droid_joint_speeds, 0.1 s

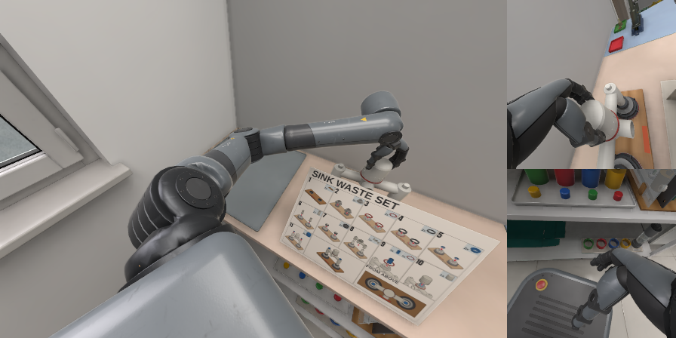R joints -14 13 -33 51 -148 15 -163, 189 -65 478, -37 37 -85, 90 -9 -43, 96, tips 17 -13 122, 29 106 123, 6 107 125, -18 107 121. L joints 53 48 -39 96 58 -70 19, 678 143 1070, 1 1 -100, -88 48 -1, 59, tips 17 -10 124, 27 -85 125, 6 -86 125, -14 -43 58. Torso joints 710. Base. Head 54 46. Camera 96 65 1466, 41 56 -72, 81 -59 0

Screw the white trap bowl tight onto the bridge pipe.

[0.00, 0.00, 0.00, 0.00, 0.00, 0.00, 0.00, 0.00, 0.000, 0.000, 0.000, 0.000, 0.000, 0.000, 0.000, 0.000, 0.000, 0.000, 0.000, 0.000, 0.00, 0.00, 0.00, 0.00, 0.00, 0.00, 0.00, 0.54, 0.000, 0.020, 0.020, 0.000, -0.011, 0.010, 0.000, -0.012, 0.009, 0.000, 0.000, 0.000, 0.000, 0.000, 0.000, 0.00, 0.00, 0.00]
